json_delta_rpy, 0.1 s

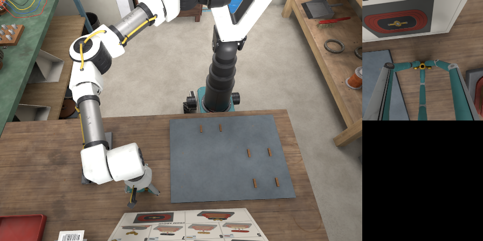R 611 -400 16, 0 -1 -100, -63 -78 1, 16, tips 0 -14 199, 12 7 199, -13 8 199. Base. Camera 800 -266 822, -49 1 -87, 8 100 -3

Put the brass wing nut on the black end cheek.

{"arm": {"position": {"x": -0.3, "y": -0.1, "z": 5.7}, "rotation": {"roll": 0.0, "pitch": -0.3, "yaw": 0.3}, "grip": 0.01, "index": {"index_x": -1.0, "index_y": -1.0, "index_z": -1.0}}}
